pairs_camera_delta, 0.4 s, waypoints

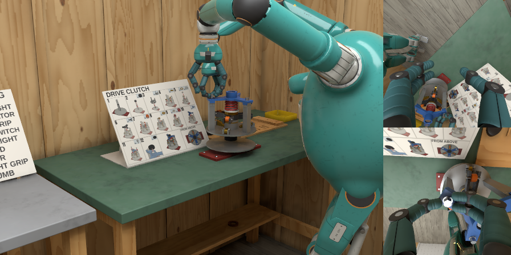R 76 -116 1860, 2 97 22, 68 -18 71, 16, tips 0 -17 129, 12 16 130, -12 16 131. L 52 -124 1549, 0 96 27, -100 -2 8, 50, tips 0 34 145, 12 -33 147, -12 -33 146. Base. Camera 604, -1 -96 -26

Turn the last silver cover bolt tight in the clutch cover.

R: position x=+1 y=-1 z=-2 rotation rx=+0.7 ry=-22.6 rz=-6.0 grip=+1 thumb thumb_x=+0 thumb_y=+0 thumb_z=+0 index index_x=+0 index_y=+1 index_z=+0 middle middle_x=+0 middle_y=+1 middle_z=+0 | L: position x=+0 y=+0 z=+0 grip=+1 thumb thumb_x=+0 thumb_y=+0 thumb_z=+0 index index_x=+0 index_y=+0 index_z=+0 middle middle_x=+0 middle_y=+0 middle_z=+0 | base forward=+0 left=+0 turn_left=+0.0
